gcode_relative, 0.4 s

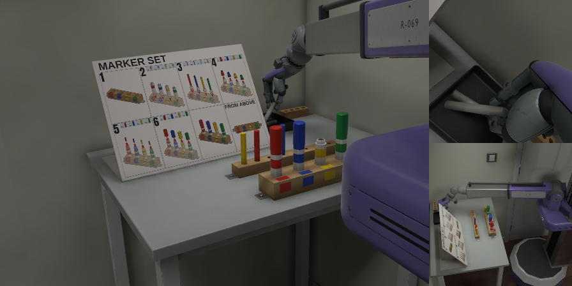R 906 -189 76, 3 1 -100, 99 16 3, 4, tips 14 37 122, 24 60 122, 6 53 123, -8 30 69, -17 30 62. Base. Camera -221 501 425, 87 -38 -33, -41 -91 -5

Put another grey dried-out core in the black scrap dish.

G91 G1 X3.8 Y-22.9 Z-40.6 A0.0 B0.0 C0.0 S0.0
M100 (thumb) 0.8 -2.2 0.8
M100 (index) 1.0 -0.4 -0.2
M100 (ring) -0.2 -0.2 1.2
M100 (little) -1.1 0.8 1.4
